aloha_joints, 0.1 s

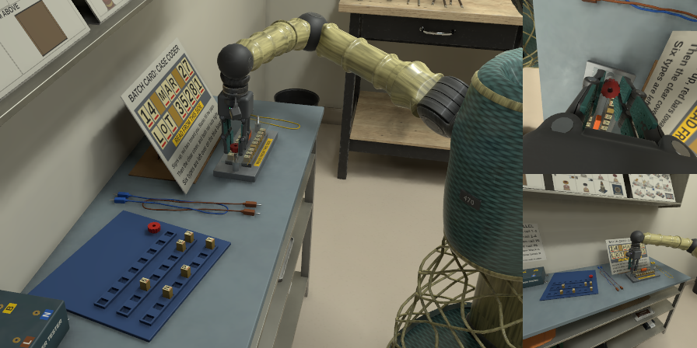R joints 142 83 51 120 101 98 -8, 553 -485 100, 1 0 -100, 69 -73 1, 26. Torso joints 451. Base. Camera 1294 830 939, -45 -72 -52, -85 53 1
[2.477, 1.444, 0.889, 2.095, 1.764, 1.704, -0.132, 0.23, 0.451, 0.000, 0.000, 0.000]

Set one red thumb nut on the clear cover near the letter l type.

[2.471, 1.442, 0.884, 2.094, 1.760, 1.704, -0.138, 0.00, 0.451, 0.000, 0.000, 0.000]
